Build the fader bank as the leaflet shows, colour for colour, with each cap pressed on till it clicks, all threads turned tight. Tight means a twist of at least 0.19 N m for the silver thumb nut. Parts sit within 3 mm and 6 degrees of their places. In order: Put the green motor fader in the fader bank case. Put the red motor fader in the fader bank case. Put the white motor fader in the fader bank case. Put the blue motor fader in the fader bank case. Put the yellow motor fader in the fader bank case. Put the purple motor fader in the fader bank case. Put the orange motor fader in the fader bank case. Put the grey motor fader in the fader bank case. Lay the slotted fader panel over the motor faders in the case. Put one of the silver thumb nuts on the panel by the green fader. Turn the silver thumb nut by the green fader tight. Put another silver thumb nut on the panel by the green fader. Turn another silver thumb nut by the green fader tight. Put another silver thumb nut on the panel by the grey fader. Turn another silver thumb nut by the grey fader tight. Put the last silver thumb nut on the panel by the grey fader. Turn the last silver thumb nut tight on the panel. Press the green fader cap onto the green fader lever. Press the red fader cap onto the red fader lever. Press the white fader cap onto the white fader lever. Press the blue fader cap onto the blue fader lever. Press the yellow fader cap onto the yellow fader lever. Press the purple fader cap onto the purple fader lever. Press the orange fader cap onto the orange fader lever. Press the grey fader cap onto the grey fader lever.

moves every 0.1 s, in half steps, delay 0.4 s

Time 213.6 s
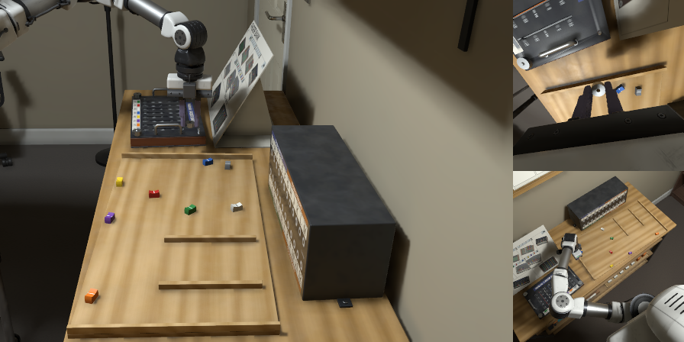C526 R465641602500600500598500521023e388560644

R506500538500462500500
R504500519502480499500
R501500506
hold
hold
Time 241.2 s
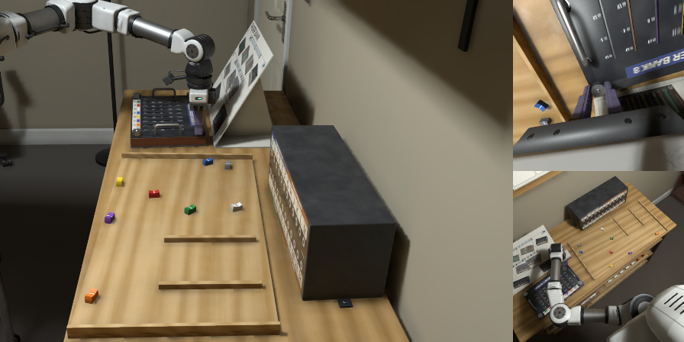C526 R468654619500600500494500600023e384581651

hold
R501500497498502501510
R501500497498502501509
hold
hold
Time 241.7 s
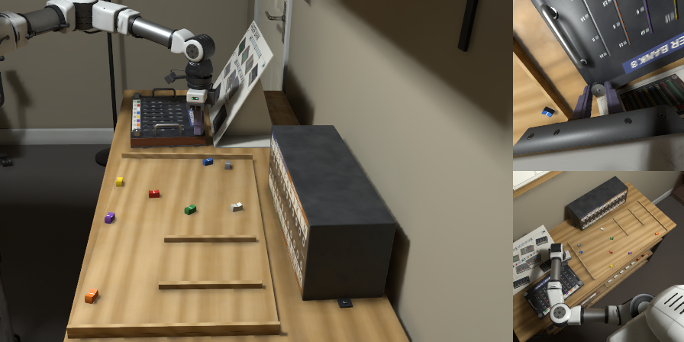C526 R469654619500600500509500600023e385581651

R500496500
R498478501
R500458496500498500500
R502444471500492500500
R502442441500484500493
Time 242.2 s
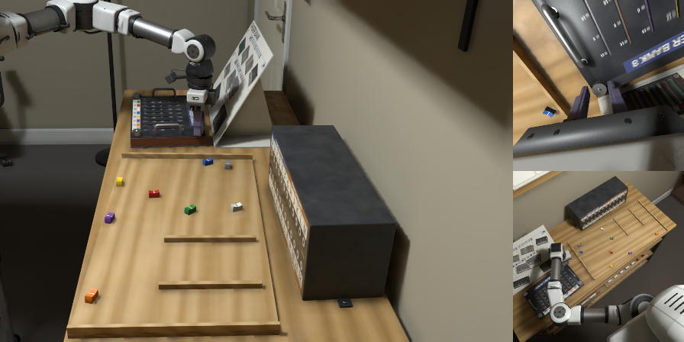C526 R469654619500600500510500599032e385581651

R503462410500474500500
R504488389500466500500
R505500379500464500500
R503500380500466500500e558498457
R503500380500466500500e559498451
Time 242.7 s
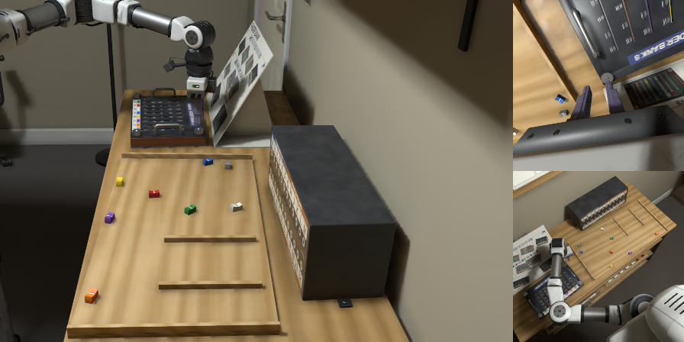C526 R469642610500600500501500600025e388574648

R505500379500464500500e561500446
R504500377500464500500
R502500378500464500500
R503500380500464500500
R505500379500464500500
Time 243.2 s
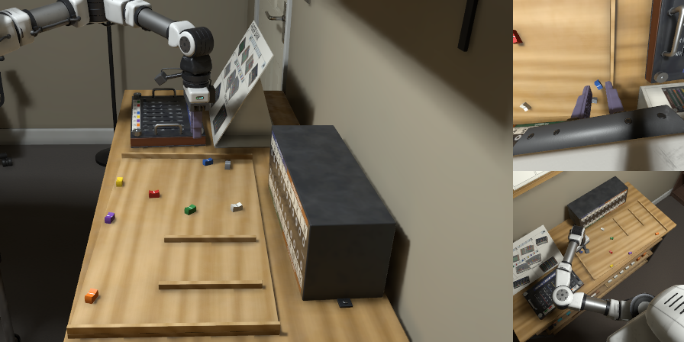C526 R470641577500600500469500595025e404573635

R505500379499464498500
R505502383499466498500
R503514398499470498500
R502530420500478500500
R501542455500488500500
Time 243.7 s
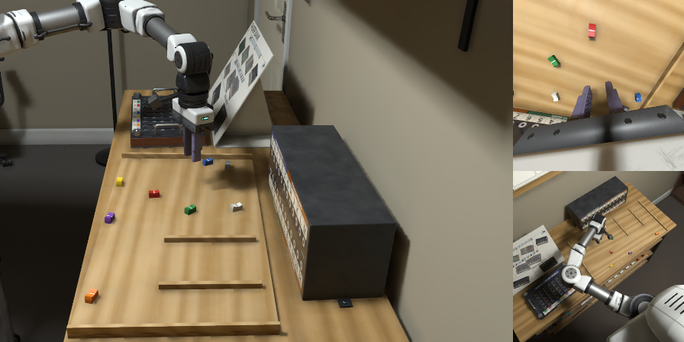C526 R471641543500600501439499579025e420572614

R501542486
R500526500
hold
hold
hold
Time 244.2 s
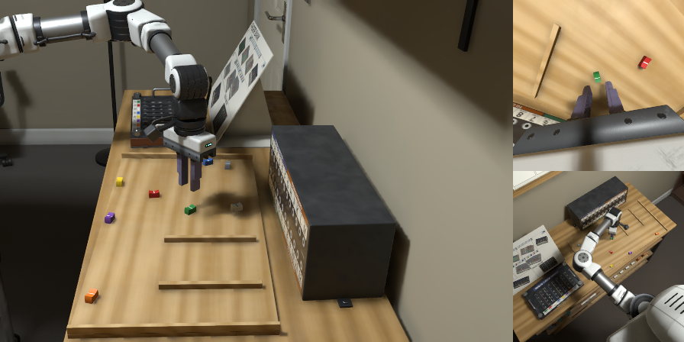C526 R472648523500600501424499565025e427577600

hold
R503512501
R505526501
R504532502
R503532501
R501530502
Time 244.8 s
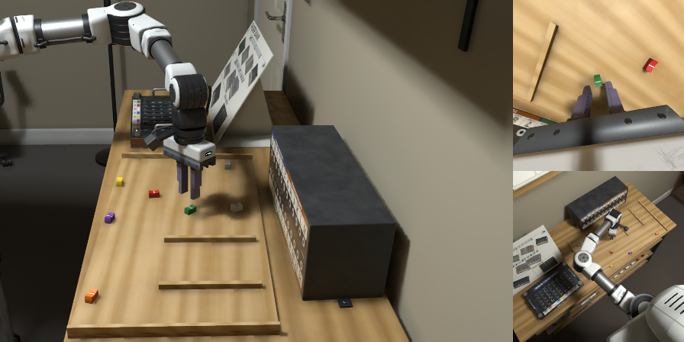C526 R472650523500600500424500565025e427578600

R500526500
R500516500
hold
hold
R500498500498500501474
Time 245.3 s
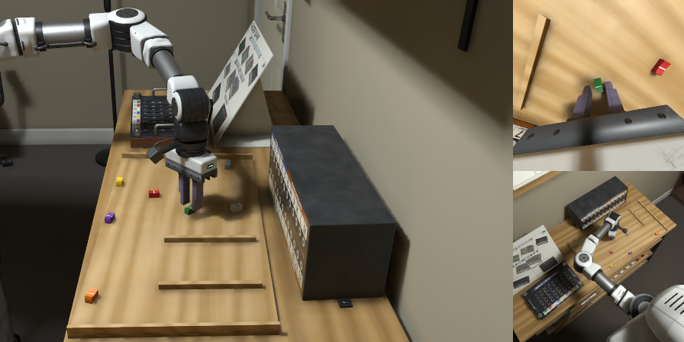C526 R472659523500600500424500565025e427582600

hold
hold
hold
hold
hold
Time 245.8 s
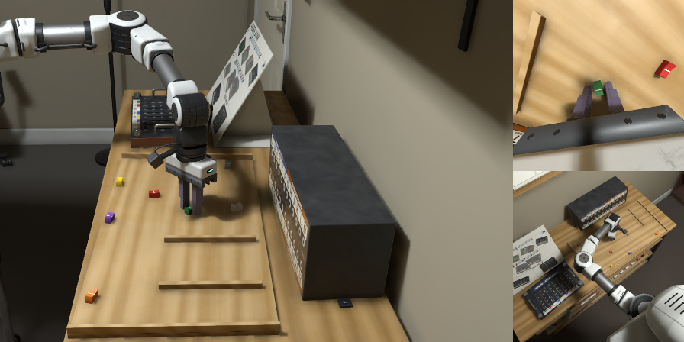C526 R472660523500600500424500565025e427583600

hold
hold
R500480500
R501454502500498500500
R498422508502496499500
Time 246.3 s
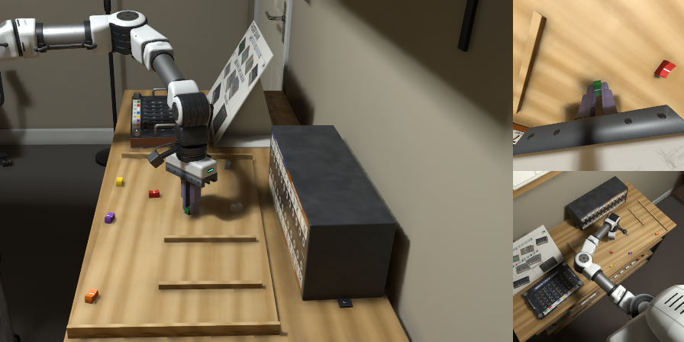C526 R472660523499600500424500565012e427583600

R492406521502490499500
R482426557500474500500
R472462593498458501500
R464488612498450501500
R461498616501448502500
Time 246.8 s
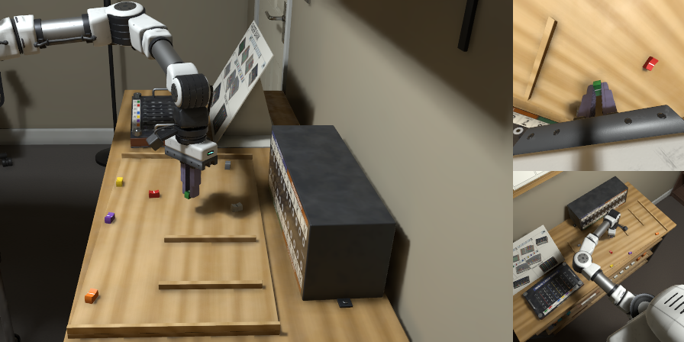C526 R472645525500600500421500562012e426574603

R461500616501448502500
R460502617501446502500
R461502618501446502500
R462500617501448502500
R461500616500448500500
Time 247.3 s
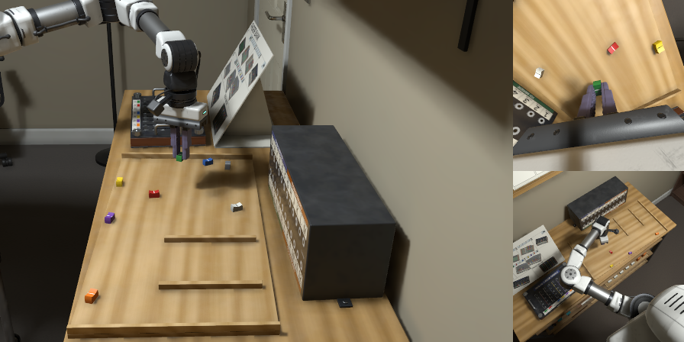C526 R462640554500600499402501521012e410567628

R460500614500448500500
R461500616501448502500
R461500616501448502500
R461502616501448502500
R463500615500448500500
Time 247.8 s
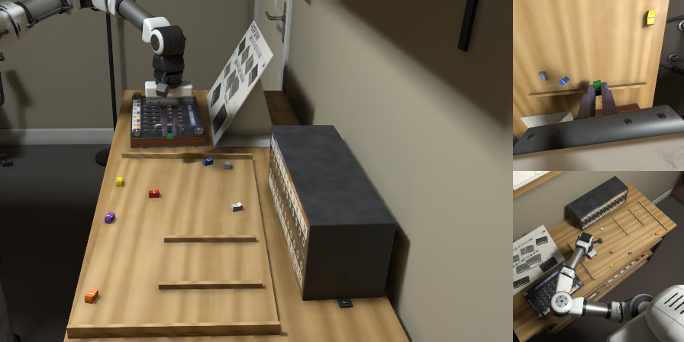C526 R452640586501600499404500471012e386564647

R463500615500446500500
R462500617501446502500
R462500617501448502500
R461502616500448500500
R461502616502448499500
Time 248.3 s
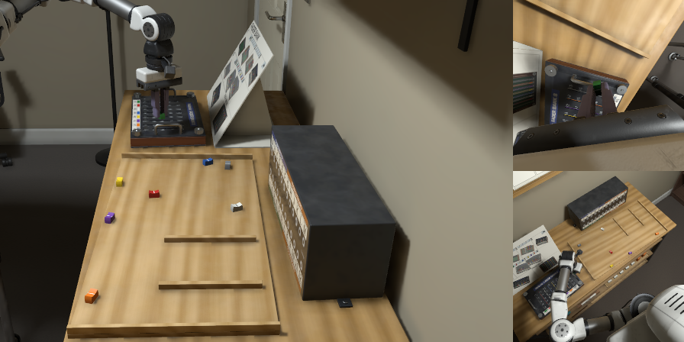C526 R441640618500600499430500428012e361561656

R461500616503448501500
R463500615501448502500
R463500615500448500500
R465500609500450500500
R466502596501456502500
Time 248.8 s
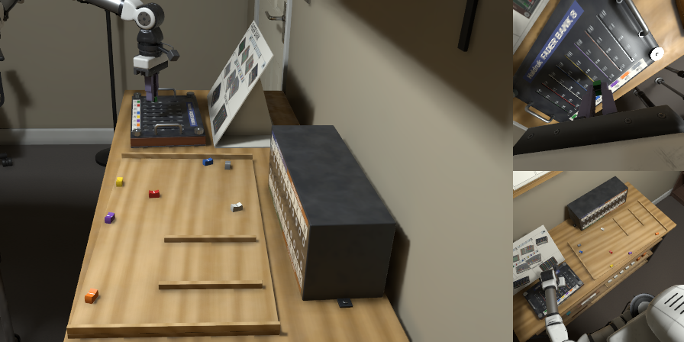C526 R431640650500600500474500404012e343560658

R478514564503470501500
R489526532502486499500
R497520511
hold
R502500499500500500500
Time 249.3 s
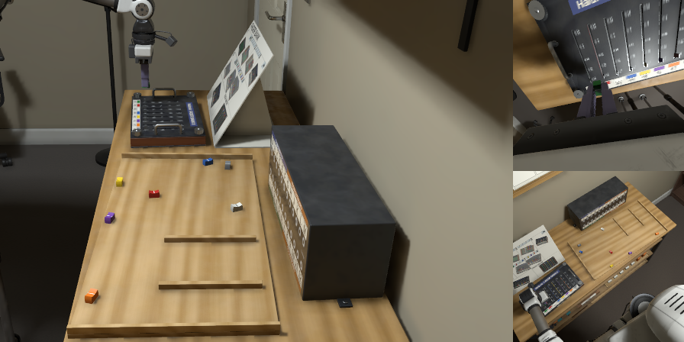C526 R422641676500600499515499401012e335562658

hold
R500504500
R498516501500498500500
R496530500
R497532499
R497526499
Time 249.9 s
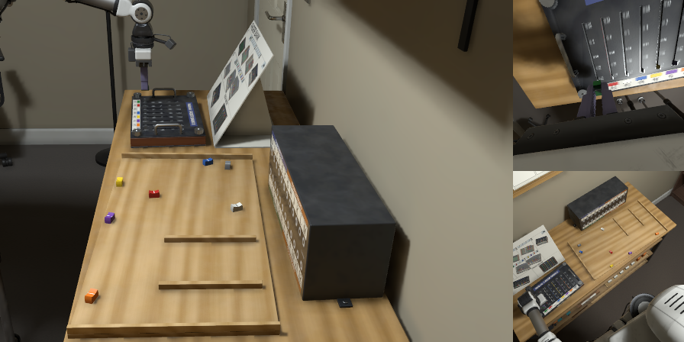C526 R421644678500600499517499401012e335564659

R500518500
R500514500
hold
R500502500
hold
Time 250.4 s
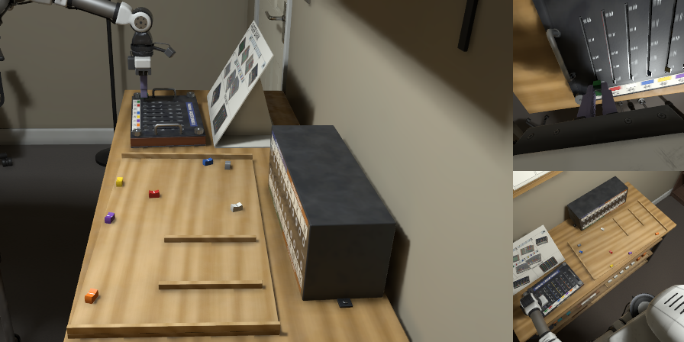C526 R421651678500600500518499402012e336567660

hold
R500508500
R497514499
R497518499
R497524499
R497524499
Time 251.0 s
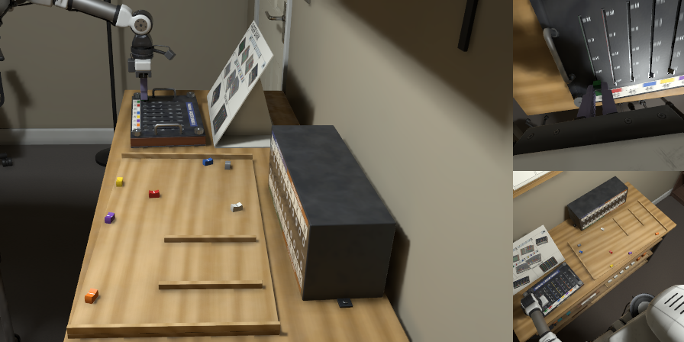C526 R421653678500600500518500402012e336568660

R497522499
R497516499
R497508499
R497500499
R497494499
R499492498
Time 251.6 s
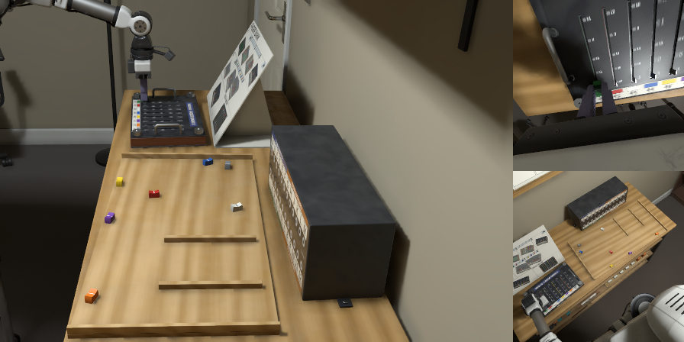C526 R421653678501600500518500402012e336568660

hold
hold
R499492498500500500510
R499492498500500500508
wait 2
R500490500
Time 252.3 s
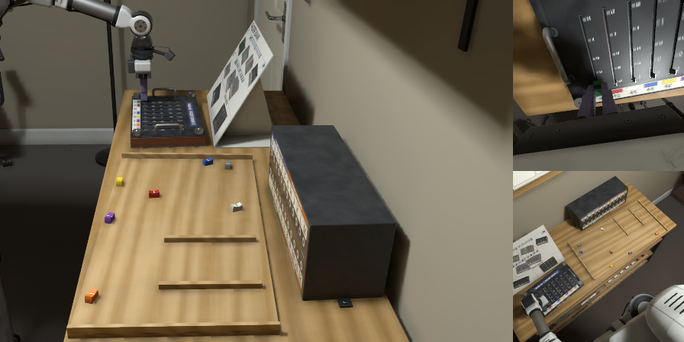C526 R421653678500600500518500402012e335567660

R500468500
R504454479500500500506
R511452445
R520464412
R524484391498498501500
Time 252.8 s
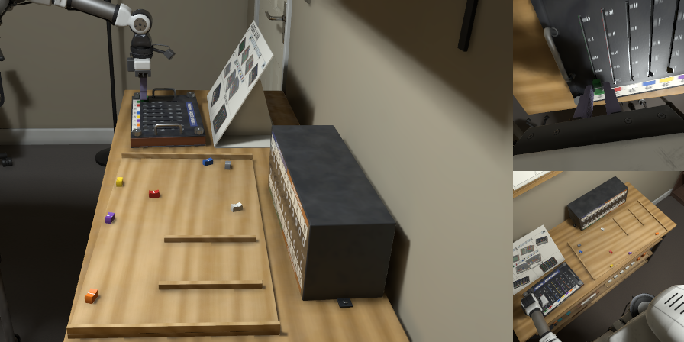C526 R421650678500600500518500402020e335565659

R525498381e527494498
R527500380500498500500e529518506
R527500380500498500500e538516505
R527500380
R527500380500498500500
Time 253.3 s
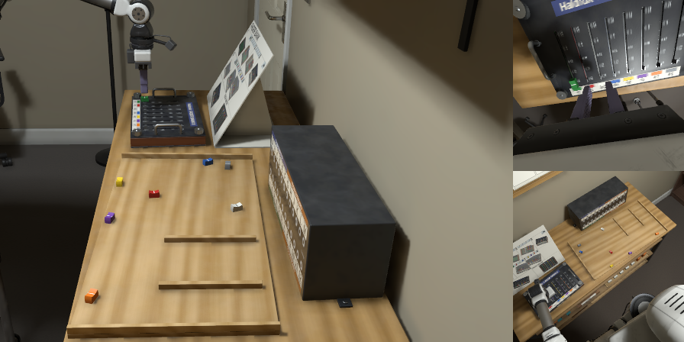C526 R425641657500600500519500402026e338558657

R527500380
R526500378
R526500378498498501500e583514488
R527498380e586534489
R527500380e592526478
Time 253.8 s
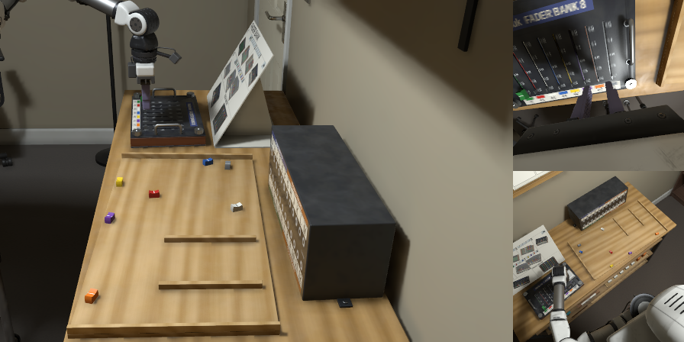C526 R432641624500600500521500402026e353558656

R527500380500498500500
R527500380
R527500380
R527500380
R526500378499498498500
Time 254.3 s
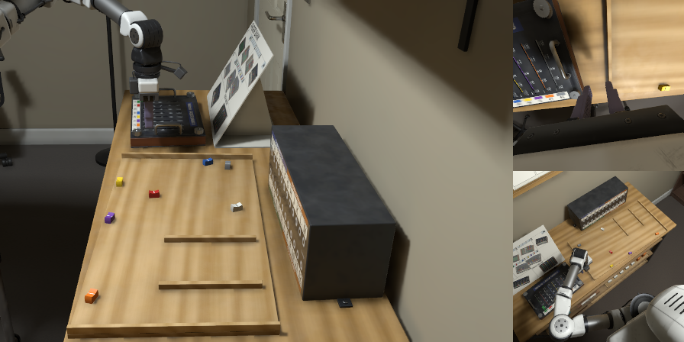C526 R439641591500600500522500402026e378562650

R526498378
R525506388
R520524404
R514536434500498500500
R506542471
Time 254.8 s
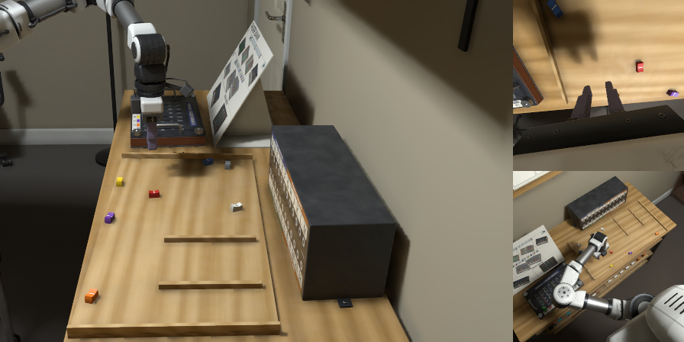C526 R447641557500600500523500403026e405562631

R501536495
hold
hold
R501500502
hold
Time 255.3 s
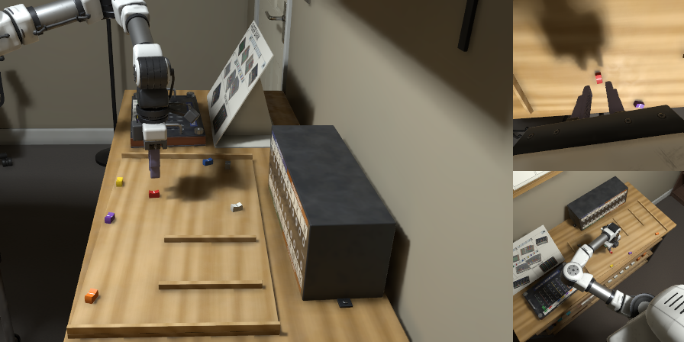C526 R450649539499600501524501403026e416567619

hold
R497512499500502500500
R494526497
R494532497500502500500
R497532499
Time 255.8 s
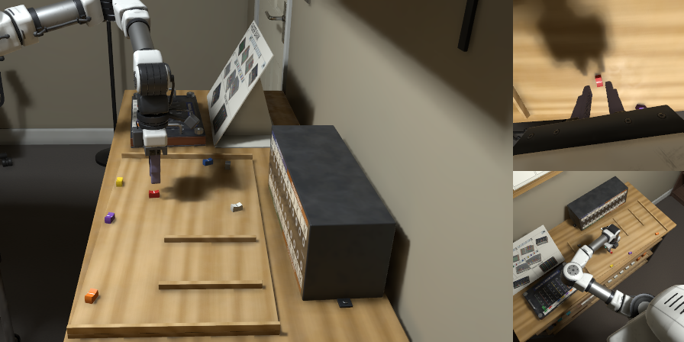C526 R451650539500600500524500403026e416567619

R500530500
R500528500
R500516500
hold
hold
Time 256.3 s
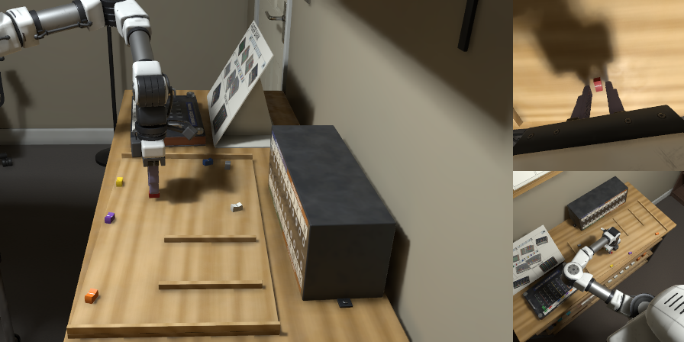C526 R450658539500600500523500403026e417571619

R500500500500500500474
hold
hold
hold
hold
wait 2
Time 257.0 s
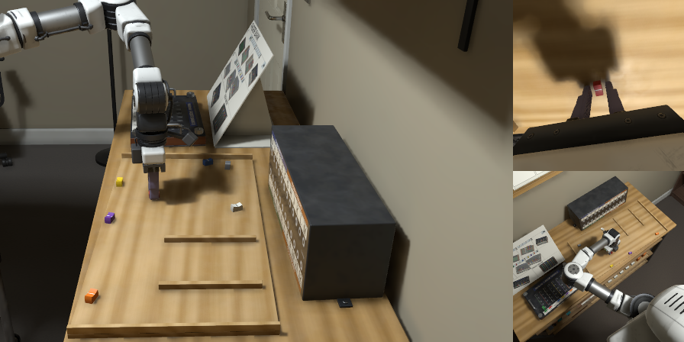C526 R450660539500600500523500403023e417572618

hold
R500478500
R500454500
R498426508
R495410524e469456530
R488428558e451466555
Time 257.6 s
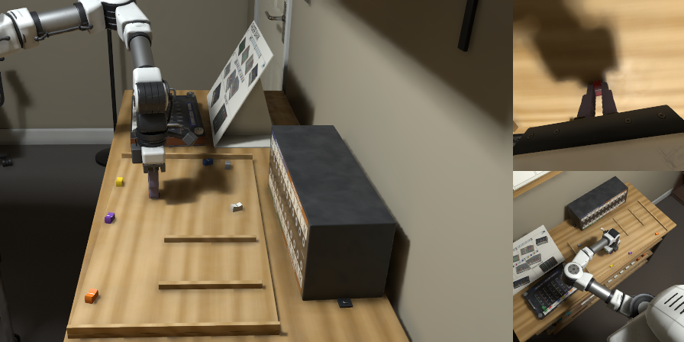C526 R450658539500600500523500403012e417571619

R480460593498502501500
R477484614
R475496619
R476500616
R476502616503502501500
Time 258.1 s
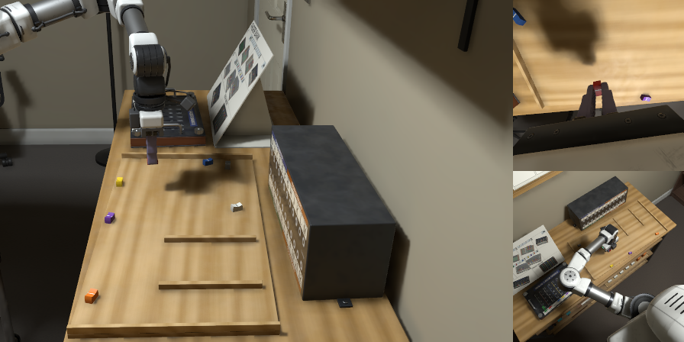C526 R447641551500600499522499403012e406562630

R474502617
R474500617
R476500616500502500500
R476502616
R477502618
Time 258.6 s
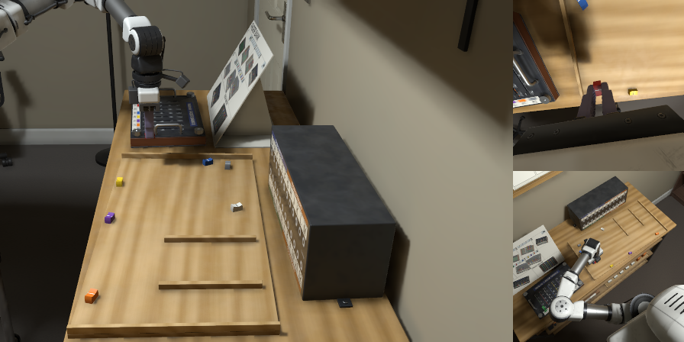C526 R440640583500600500521500402012e381561649

R477500618e417512521
R476500616501502502500
R476500616
R476500616
R476502616500500500500
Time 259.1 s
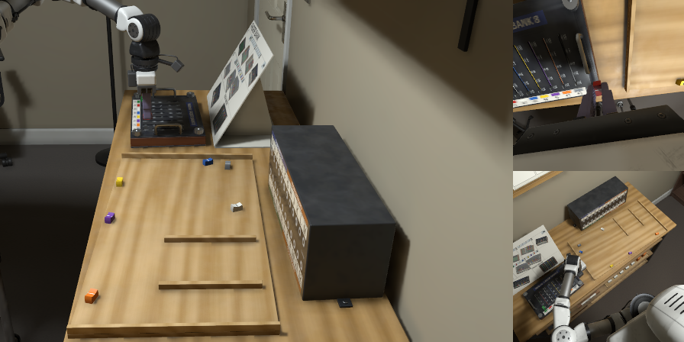C526 R434640616500600500520500402012e355562658

R476502616500502500500
R476500616
R478500613
R478502601
R487514568502502499500
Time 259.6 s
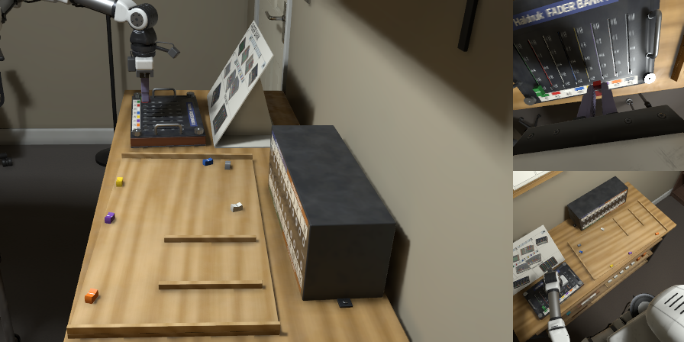C526 R427640648500600499519499402012e339565659

R494526534
R497520511
hold
R500500500
hold
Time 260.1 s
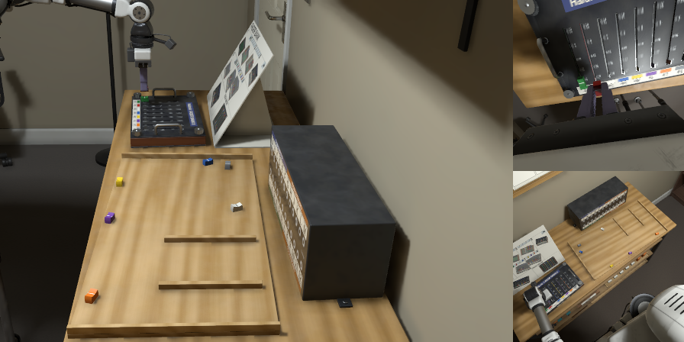C526 R423643670500600500517500402012e334569660

R502502499
R499512498500498500500
R497524499
R498528501
R500526500
R500520500
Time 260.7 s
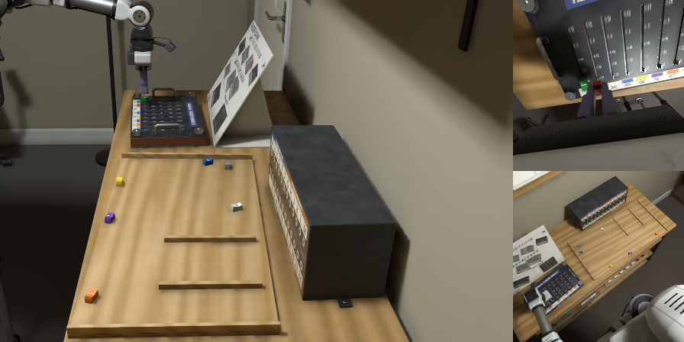C526 R423645670500600500518500402012e334570660

R500514500
R500510500
R500510500
hold
hold
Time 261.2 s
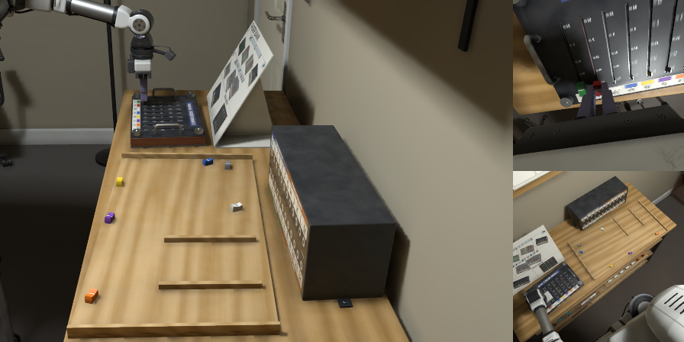C526 R422651670500600500518500402012e334573661

hold
R500508500
R499514498
R497522499
R497528499
hold
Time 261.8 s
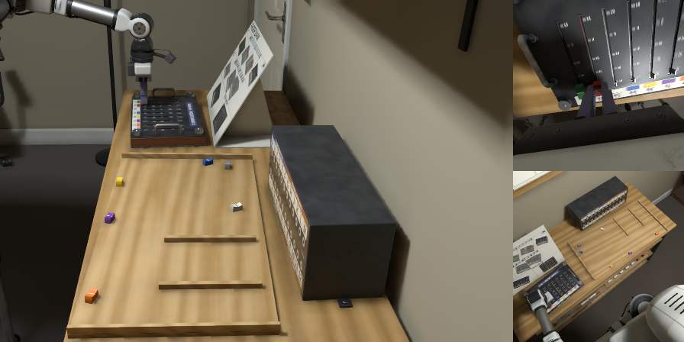C526 R422653670500600500518500402012e334574661

hold
R497518499
R497510499
R497502499
R497496499
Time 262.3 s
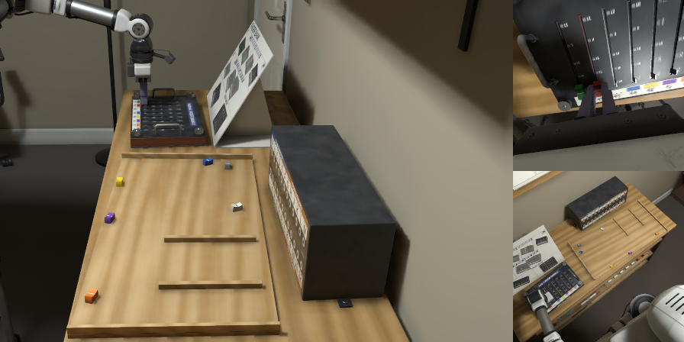C526 R422653670501600501518500402012e334574661

R499494498
hold
hold
R497494499498500501510
R497494499498500501508
hold
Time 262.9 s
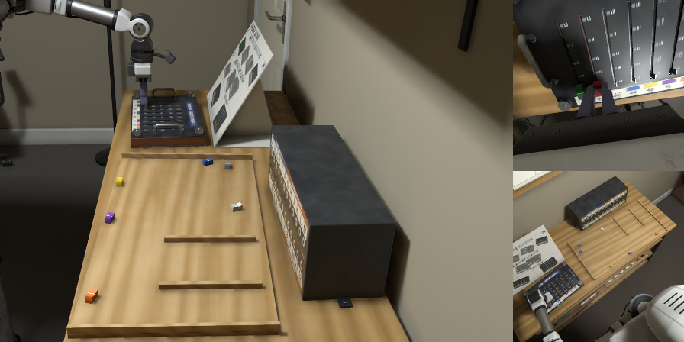C526 R422653670500600500518500402012e334574661

hold
hold
hold
R500490500
R500468500
R509454483500508500506
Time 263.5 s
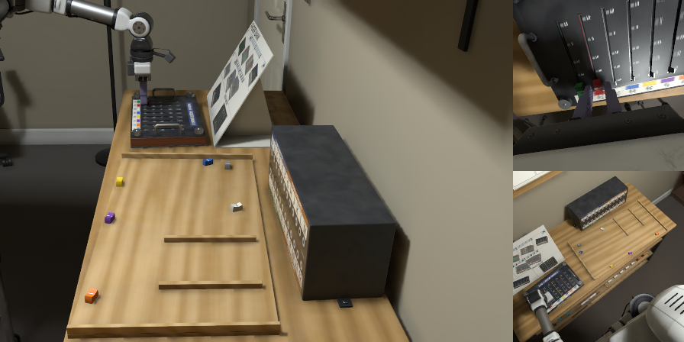C526 R422652670500600500518500402020e334573661

R523452456500524500500
R538462431500542500500
R548482409500556500500e545498501
R556496398500562500500e559510502
R558500394500564500500
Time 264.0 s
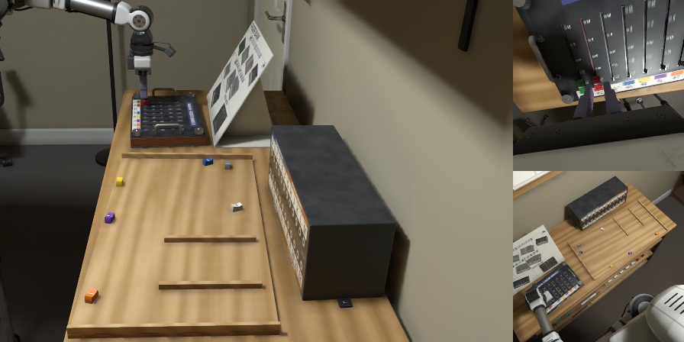C526 R423645667500600500513500401021e335569660

R557500392500564500500
R555500393498562501500
R556500395498562501500
R558500394499564498500
R558500394499564498500
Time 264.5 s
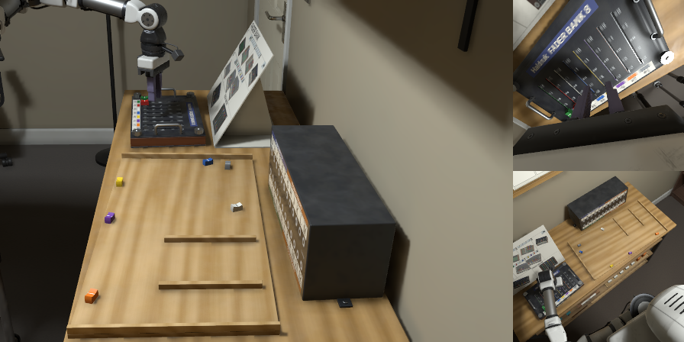C526 R437641641500600500460500408026e352569660

R556500395499562498500
R556500395500562500500
R556500395500564500500
R556500395500564500500
R556500395499562498500
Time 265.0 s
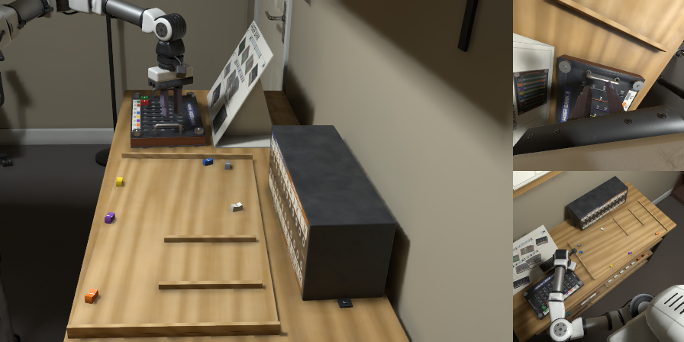C526 R453641612500600500415500448026e376571654

R555500393497562499500
R555500393498564501500
R558500394500564500500
R558498394499562498500
R556498395499562498500
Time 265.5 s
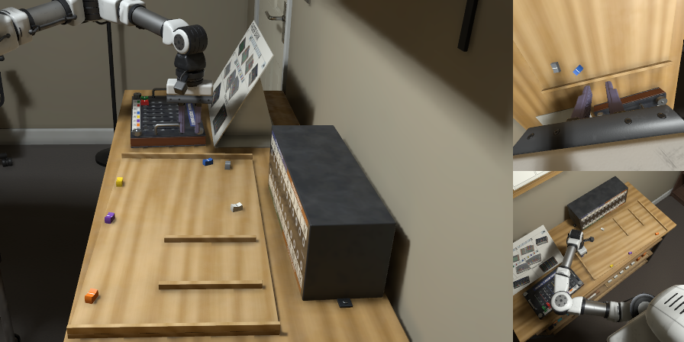C526 R468641583500600500400500505026e401574639

R556500395499564498500
R556502395499564498500
R556500395499564498500
R553508404501558497500
R542524422501546497500
